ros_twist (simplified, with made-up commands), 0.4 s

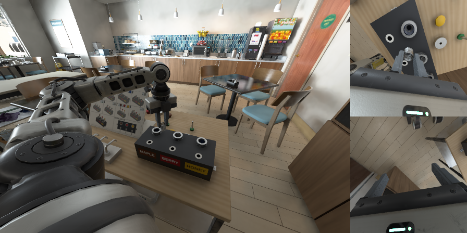R 311 -256 445, 0 0 -100, 0 100 0, 110. L 334 405 185, -1 1 -100, 99 -17 -1, 25. Base. Head 48 32. Camera 100 66 478, 57 63 -54, 74 -67 0

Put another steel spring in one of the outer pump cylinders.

right_twist: {linear: {x: 0.000, y: 0.000, z: 0.000}, angular: {x: 0.00, y: 0.00, z: 0.00}}
right_gripper: {position: 0.110}
left_twist: {linear: {x: 0.159, y: -0.222, z: 0.011}, angular: {x: -0.01, y: 0.00, z: -1.03}}
left_gripper: {position: 0.014}
cmd_vel: {linear: {x: 0.000, y: 0.000}, angular: {z: 0.000}}
head: {pan: 0.00, tilt: 0.00}
